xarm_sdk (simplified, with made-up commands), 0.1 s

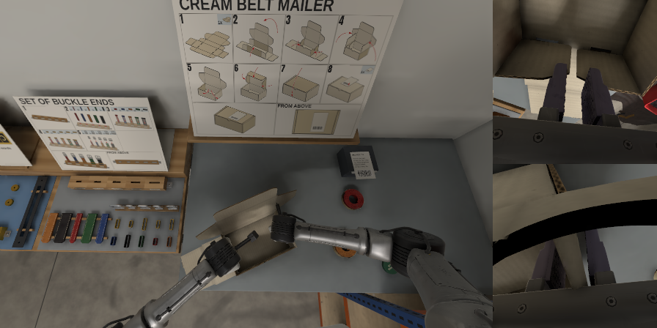R 270 -162 34, 6 -21 -98, 27 -94 22, 24. L 208 53 84, 0 -1 -100, -96 -27 0, 20. Base. Head -8 69. Camera 216 -8 887, 36 -5 -93, -14 -99 0
right.set_servo_cartesian([269.9, -161.9, 33.8, 167.5, -0.3, 15.8])
right.set_gripper_position(216)
left.set_servo_cartesian([207.5, 53.0, 83.9, -180.0, -0.6, -74.5])
left.set_gripper_position(177)
base.move(0.0, 0.0, 0.0)
head.move(-8.0, 68.8)

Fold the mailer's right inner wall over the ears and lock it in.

right.set_servo_cartesian([266.7, -157.7, 29.9, 169.3, 0.0, 15.8])
right.set_gripper_position(379)
left.set_servo_cartesian([207.5, 55.5, 78.8, -179.8, -0.3, -74.4])
left.set_gripper_position(185)
base.move(0.0, 0.1, 0.0)
